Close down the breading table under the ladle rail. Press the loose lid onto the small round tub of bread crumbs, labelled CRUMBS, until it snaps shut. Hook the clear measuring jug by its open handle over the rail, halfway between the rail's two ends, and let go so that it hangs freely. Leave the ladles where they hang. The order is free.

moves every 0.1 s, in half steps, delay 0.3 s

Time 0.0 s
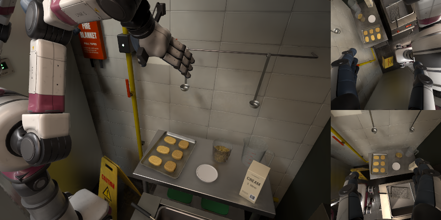C533 R497543376531575559591495459126t500425645i523574647m500574647r477574647e417518387 L398531425540590485433517428126t500576645i523426647m500426647r477426647e316528457

hold
R502502500
R508506502498500500500
R520516508496498500500
R536526515494496498500e518502500
R548538521492496498500e524502500
R560548525490496498500e532506503
R569560531490494496500e540510505
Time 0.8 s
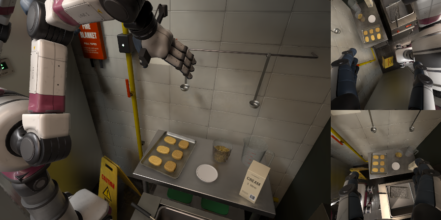C533 R499545377531576558591494459126t500425645i523574647m500574647r477574647e418518388 L397531425540590485433517428126t500576645i523426647m500426647r477426647e316528457

R577574539490492494500e546512505
R583588548488490494500e550514505
R585600556488490492500e556518505
R587610566490488492500e560524505
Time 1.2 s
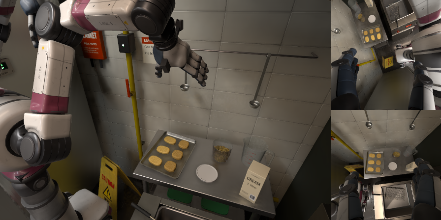C533 R510553381530579554592491463126t500425645i523574647m500574647r477574647e425519388 L397531425540590485433517428126t500576645i523426647m500426647r477426647e316528457

R583622574492488490500e564528503
R579632581494490488500e566532503
R570636587496490488500e568534501
R560638593500492488500e570538497
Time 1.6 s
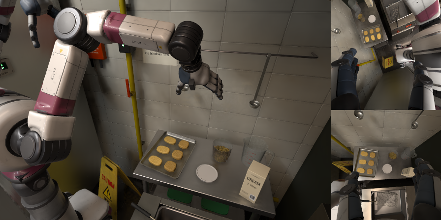C533 R530576394529582550595484473126t500425645i523574647m500574647r477574647e438523389 L397531425540590485433518428126t500576645i523426647m500426647r477426647e316528457

R550638597504494488500e568544495
R538634601506498488500e568548491
R528626601508504488500e566548487
R520614596508508488500e564550483
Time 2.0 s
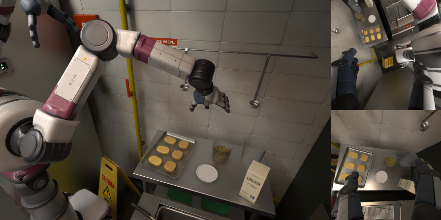C533 R544601409530582549595477480126t500425645i523574647m500574647r477574647e453531389 L398531425540590485433518428126t500576645i523426647m500426647r477426647e316528457

R514600588510512490500e562552479
R513584580510518492500e561554473
R511570568510524494500e559554469
R511554554508528498500e555556465
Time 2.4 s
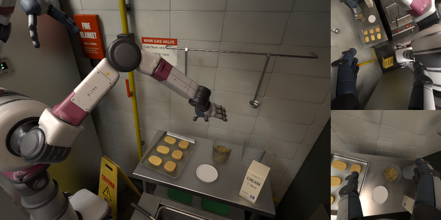C533 R552632433537576553593470478126t500425645i523574647m500574647r477574647e467542387 L398531425540590485433518428126t500576645i523426647m500426647r477426647e316528457

R513540536506532502500e553556461
R518528520504534506500e549556459
R518520504502536510500e543552457
R516514486500536514500e537548459
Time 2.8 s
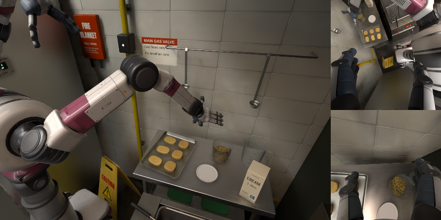C533 R555647448548572550587468462126t500425645i523574647m500574647r477574647e479554382 L398531425540590485433517428126t500576645i523426647m500426647r477426647e316528457

R516506474498536516500e531544459
R515502464498534518500e527540458
R513498454496532520500e525540456
R511496448496530522500e521536458
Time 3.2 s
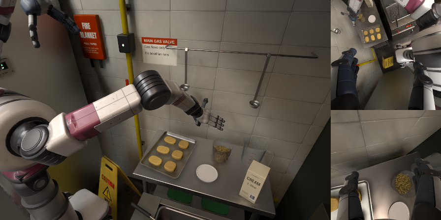C533 R558652449555574539577474442126t500425645i523574647m500574647r477574647e488565373 L398531425540590485433517428126t500576645i523426647m500426647r477426647e316528457

R509494444496528524500e517532460
R505490444496524524500e513526460
R503490444496520524500e511524464
R501490448498518522500e509520468
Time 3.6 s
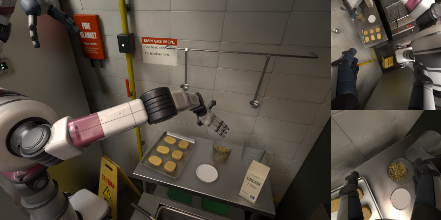C533 R561652439550584522562483423126t500425645i523574647m500574647r477574647e493573364 L398532425540590485433517428126t500576645i523426647m500426647r477426647e316528457

R499490452498516520500e507516472
R497490458498512518500e504512476
R499492464498510514500e502512478
R499494472500508512500e504512486
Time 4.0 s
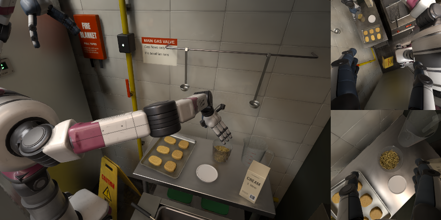C533 R562650427538592513551491414126t500425645i523574647m500574647r477574647e496578356 L398531425540590485433517428126t500576645i523426647m500426647r477426647e316528457

R498496482500504508500
R498498490
R500498498500500502500
hold
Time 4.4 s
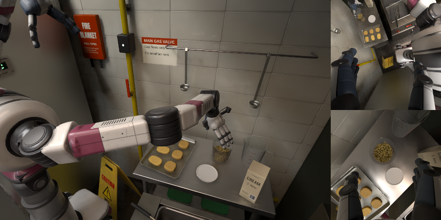C533 R561649419528596509545495411126t500425645i523574647m500574647r477574647e496581351 L398531425540590485433517428126t500576645i523426647m500426647r477426647e316528457

R500500500
hold
R498502498500502500500 L502500502
R492518488500508500500 L514500512
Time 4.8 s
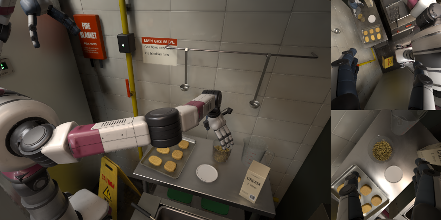C533 R561648418526596509544496410126t500425645i523574647m500574647r477574647e497581351 L398531425540590485433517428126t500576645i523426647m500426647r477426647e316528457

R484538474502516502500 L528500527
R477556460504522504500 L539500537
R473570451504528504500 L547500543
R471578449504530504500 L553500547
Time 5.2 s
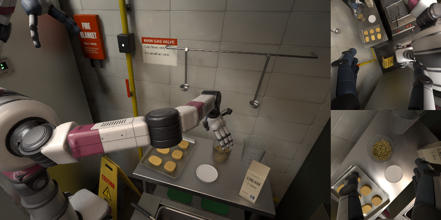C533 R560650417526596508542496409126t500425645i523574647m500574647r477574647e497581350 L399531426540590485433518428126t500576645i523426647m500426647r477426647e317528457

R471582453504530504500 L555502551
R477580462504528504500 L553502549
R481572468502524504500 L547500545
R486554478502518502500 L539500539
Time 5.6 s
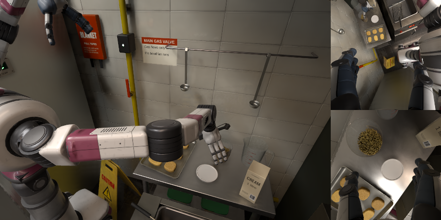C533 R555662408526596506527499404126t500425645i523574647m500574647r477574647e497585340 L407531434540590485433517428126t500576645i523426647m500426647r477426647e325529456

R492534486502512502500 L529500531
R496516494 L518500514
R498504498500502500500 L506500504
hold
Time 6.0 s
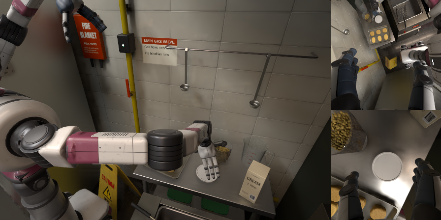C533 R550679400524597504506502400126t500425645i523574647m500574647r477574647e497589337 L418532445539591484433517428126t500576645i523426647m500426647r477426647e335531453

hold
hold
R502498500 L500502500
Re500506496 L500506500e500506500
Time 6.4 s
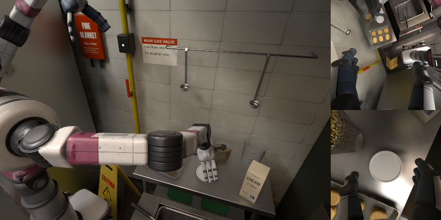C533 R549681399524597503503503400126t500425645i523574647m500574647r477574647e497590337 L421532447540590485433517428126t500576645i523426647m500426647r477426647e337531452

L500510500e502512500
Re500514492 L500514500e504516502
R500498502e500514492 L500516500e502520504
Re500516490 L500520500e502524504
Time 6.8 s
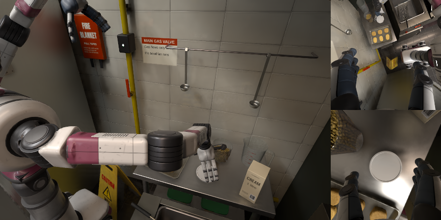C533 R550681399524597503503503400126t500425645i523574647m500574647r477574647e497590337 L421532447540590485433517428126t500576645i523426647m500426647r477426647e337531453

Re500520490 L500524502e504526506
Re500524488 L502528502e502530508
R500498500e500526486 L502532500e502532508
Re500530486 L500534500e502536510
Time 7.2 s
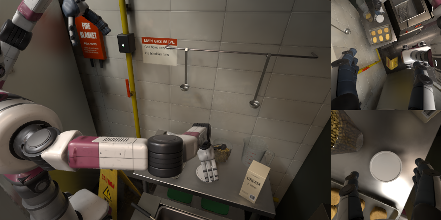C533 R550681399524597503504503400126t500425645i523574647m500574647r477574647e497593335 L421536447540590485433517428126t500576645i523426647m500426647r477426647e337536453

Re500534486 L500538502e504540512
Re500538486 L500540502498500500500e504542514
Re502542486 L502542502e504542518
R502498500e502544486 L502542502e504542520
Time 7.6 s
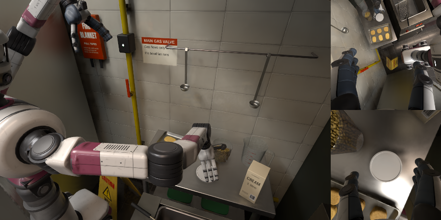C533 R550680399524597503503503400126t500425645i523574647m500574647r477574647e497599332 L421542447540590485433517428126t500576645i523426647m500426647r477426647e338543455

Re502546488 L500544502e504544522
Re502550488 L500546502e506548524
Re502552490 L502546504e508548526
Re502554492 L502548502e507548528
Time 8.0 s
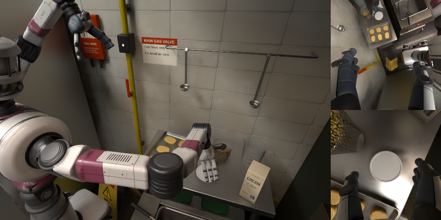C533 R550680399524597503504503400126t500425645i523574647m500574647r477574647e498608329 L421552448540590484433517427126t500576645i523426647m500426647r477426647e338552459

Re504556494 L500548500498500502500e507548528
R500498500500500500500e504558496 L500546500e507546530
R500500500e504554498 L500544502e507546530
Re504550502 L500544500e507544530
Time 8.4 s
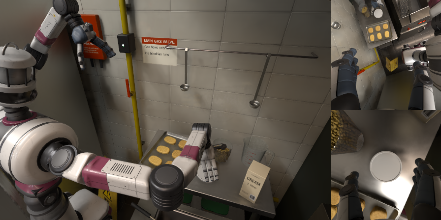C533 R550680399524597504503503400126t500425645i523574647m500574647r477574647e498619327 L421562448540590484433517427126t500576645i523426647m500426647r477426647e339562465

Re506550504 L500544500e507544530
R500502500e506552506 L500542500e509544528
Re506554508 L500540500e512544526
Re506554510 L500536498e514542524
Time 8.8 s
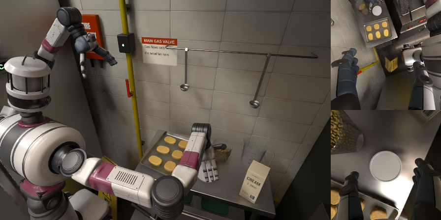C533 R550680399524597504504503400126t500425645i523574647m500574647r477574647e499631327 L421572448539591484433516427126t500576645i523426647m500426647r477426647e341572472

Re506548512 L498532498e514538522
R500502500e506540510 L498530496e510534520
Re506534510 L498528496e508530518
Re506530510 L498526498e508526516
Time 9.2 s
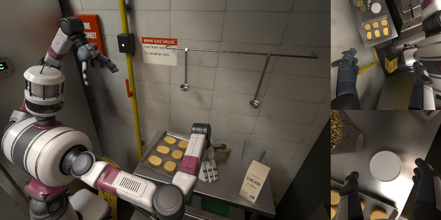C533 R550680399524597504503503400126t500425645i523574647m500574647r477574647e500642328 L422581448539590484433516427126t500576645i523426647m500426647r477426647e343582478

Re506526510 L500524500500500500500e508524514
R500502502e506522510 L498520498e508520512
R500504500e504518508 L498514496e504514508
Re504512506 L498510496502500500500e504512506
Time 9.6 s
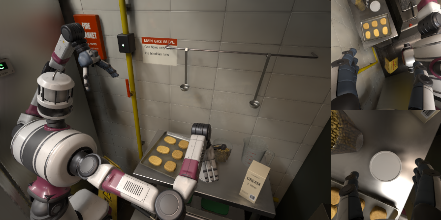C533 R549680399524597504503503400126t500425645i523574647m500574647r477574647e501650330 L421587448539590484433516427126t500576645i523426647m500426647r477426647e345588481

R500504500 L500508498e504510504
L500506498
L500502500
R500500500
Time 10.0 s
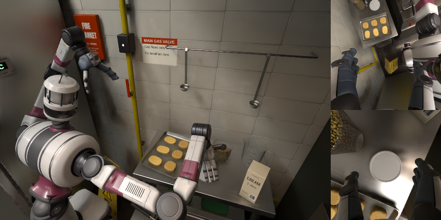C533 R550680399524597504503503400126t500425645i523574647m500574647r477574647e502654332 L421590447540590484433517427126t500576645i523426647m500426647r477426647e346591483

hold
hold
R502510502498500508500t500503500i500497500m500497500r500497500
R502516500496500514500t500504502i500498501m500498501r500498501
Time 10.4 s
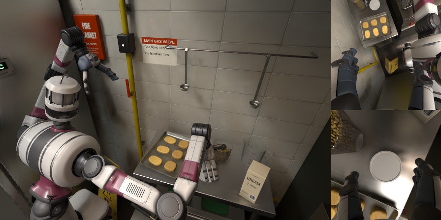C533 R549680399524597504503503400126t500425645i523574647m500574647r477574647e502655332 L420590446540591485433517427126t500576645i523426647m500426647r477426647e346591483

R504524502496500520500t500502500i500498500m500498500r500498500
R504528502494500526500t500505502i500498501m500498501r500498501
R504530502494500524500t500500499i500499499m500499499r500499499
R502528502496500518500t500503501i500499500m500499500r500499500
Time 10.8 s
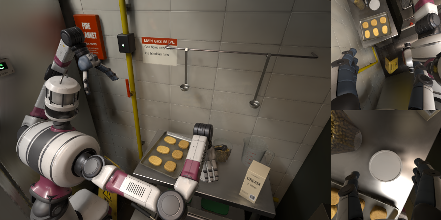C533 R550682399519598502503502400126t500427645i523572647m500572647r477572647e503654333 L420590447540591485433517427126t500576645i523426647m500426647r477426647e346592483

R500528500498500512500t500498499i500502499m500502499r500502499
R500528500i500501500m500501500r500501500
R500526500500500502500t500498499
R500522500
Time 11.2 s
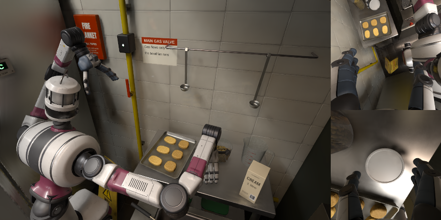C533 R550688400503600498503498400123t500429646i523570647m500570647r477570647e505652338 L421590447540591485433517427126t500576645i523426647m500426647r477426647e346592483

R500514500
R500506498
hold
Rt500504500i500497500m500497500r500497500
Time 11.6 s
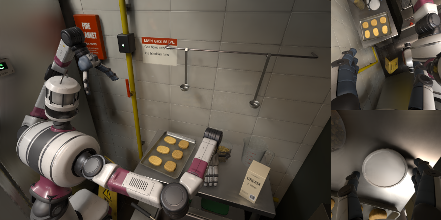C533 R550693400500600498503498400126t500427645i523571647m500571647r477571647e505653338 L420590447540591485433517427126t500576645i523426647m500426647r477426647e346592483

Rt500512500i500489500m500489500r500489500
R502504500t500513500
Rt500513501i500489500m500489500r500489500
R500506500t500511501i500496500m500496500r500496500
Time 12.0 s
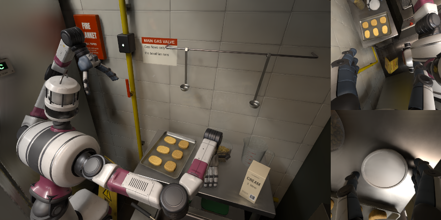C533 R550694399500600499503499400126t500427645i523571647m500571647r477571647e505653337 L420590447540591485433517427126t500576645i523426647m500426647r477426647e346592483

Ri500496500m500496500r500496500
Rt500501502i500499500m500499500r500499500
Rt500507503i500496501m500495501r500496501
Rt500514503i500493501m500491501r500493501
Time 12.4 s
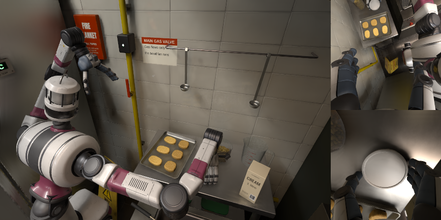C533 R550693400500600499503499400108t500435644i523560647m500560647r477559647e505653337 L420590447540591485433517427126t500576645i523426647m500426647r477426647e346592483

Rt500516503i500493501m500490501r500493501
Rt500519502i500490501m500487501r500490501
Ri500492500m500486501r500492500
Rt500519501i500492500
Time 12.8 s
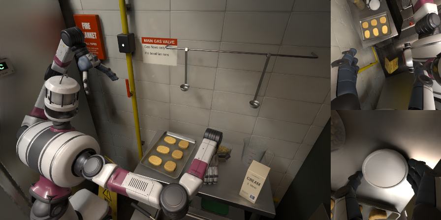C533 R550693400500600499503499400107t500436646i523558647m500560647r477558647e505653337 L420590447540591485433517427126t500576645i523426647m500426647r477426647e346592483

Rm500486501
Rt500518501
Rt500516502i500494501m500488501r500495501
Rt500514502i500495501m500490501r500496501
Rt500512502i500496501m500491501
Rt500511502r500497501
Rt500510501i500497500m500490501r500497500
hold
R502504500r500498500
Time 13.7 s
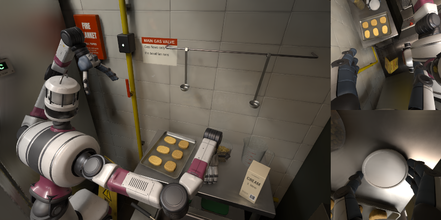C533 R550694400500600498503498400105t500436645i523556647m500559647r477555647e505653337 L420590447540591485433517427126t500576645i523426647m500426647r477426647e346592483

R506488504504500494500t500510502
R508466508508500488500t500509502m500491501
R510440514514500482500t500508502i500498501
R514422518518500478500i500498500
R518418520518500476500m500492501
R520422524516500478500t500510501i500497500m500491501
R527428535512500482500
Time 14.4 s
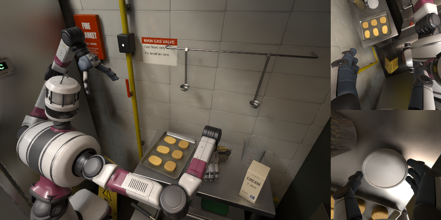C533 R551687402508600505503504400105t500436645i523556647m500559647r477555647e504653336 L420590447540591485433517427126t500576645i523426647m500426647r477426647e346592483

R537438547506500488500
R547462559496500500500
R553484565488500510500
R555498565484502516500t500508502
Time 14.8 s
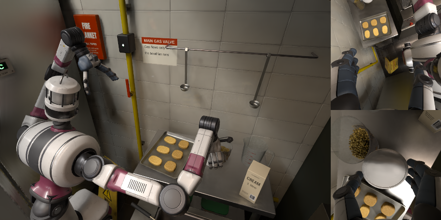C533 R556670407523596516505516401105t500436645i523556647m500559647r477555647e505650338 L420590447540591485433517427126t500576645i523426647m500426647r477426647e346592483

R549506559482502516500
R535508543486500512500
R522506526490500508500
R512504512 L500500498
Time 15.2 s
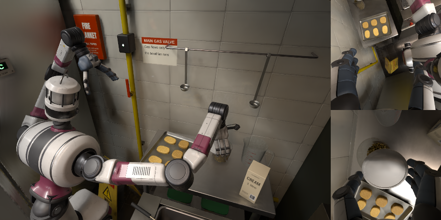C533 R567664420517598510504509401105t500436644i523556647m500559647r477555647e510639359 L421590447540591485433517427126t500576645i523426647m500426647r477426647e346592483

R504502506
R502502502
hold
hold
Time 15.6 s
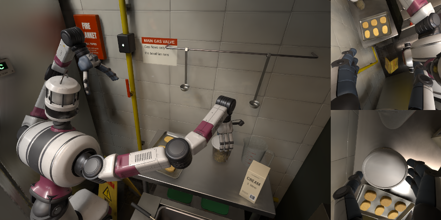C533 R572665426510599502504502400106t500436645i523556647m500559647r477555647e510634375 L421590447540591485433517427126t500576645i523426647m500426647r477426647e346592483

hold
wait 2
R498504500500500498500
R498510498500500496500
R498512498500500496500
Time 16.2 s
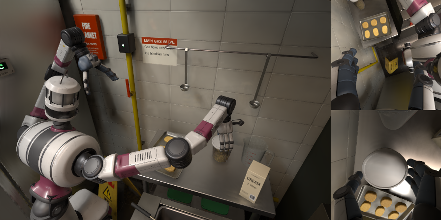C533 R573665427511599502503502400105t500436645i523556647m500559647r477555647e510634376 L421590447540591485433517427126t500576645i523426647m500426647r477426647e346592483

R500512500e502514492
R506508502
R510504502
R510500502
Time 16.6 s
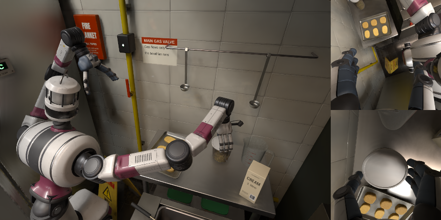C533 R572667427513599502504502400105t500436645i523556647m500559647r477555647e511635373 L421590447540591485433517427126t500576645i523426647m500426647r477426647e346592483

R508502502500500502500
R508504502498500506500
R506506502498500508500
R504508502498500510500
